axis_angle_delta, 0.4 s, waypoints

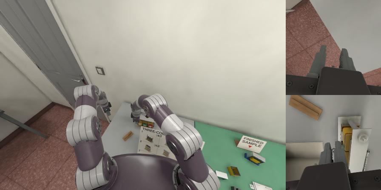R 435 82 151, 0 1 -100, 100 -3 0, 9. L 494 352 171, 0 0 -100, -82 -57 0, 31. Base. Camera 24 8 905, 70 4 -71, 6 -100 0

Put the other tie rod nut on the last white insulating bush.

right position: 1.5 -10.2 3.3; rotation: -0.01 0.00 1.00 25.1; gripper: 0.0
left position: 0.0 0.0 0.0
base: 0.0 0.0 0.0
